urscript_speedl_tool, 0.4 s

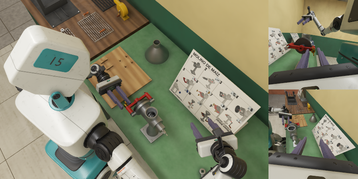R 184 940 343, -16 64 75, 98 0 21, 60. L -142 1098 515, 60 1 -80, -76 -30 -57, 36. Base. Camera 2096, -8 88 48, 100 9 0

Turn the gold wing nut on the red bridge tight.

speedl(in_tool([0.000, 0.000, 0.000, 0.00, 0.00, 0.00]), a=5) # right
rq_move(135) # right
speedl(in_tool([-0.042, -0.027, -0.022, 0.00, 0.01, -0.29]), a=5) # left
rq_move(184) # left
set_base([0.000, 0.000, 0.000])
